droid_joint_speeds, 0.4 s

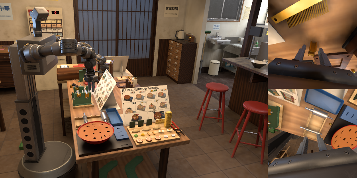R joints 108 29 -118 110 -68 9 119, 499 -219 280, 0 -1 -100, 77 -64 1, 30. L joints 67 52 -104 63 -35 0 93, 594 506 43, 33 -6 -94, 19 98 0, 44. Torso joints 867. Base. Camera 772 -1791 941, 3 92 -38, 100 -2 4

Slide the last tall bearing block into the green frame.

[0.00, 0.00, 0.00, -0.01, 0.00, 0.00, 0.00, 0.73, -0.01, 0.00, 0.01, 0.00, 0.00, -0.01, 0.02, 0.97, 0.000, 0.000, 0.000, 0.000]
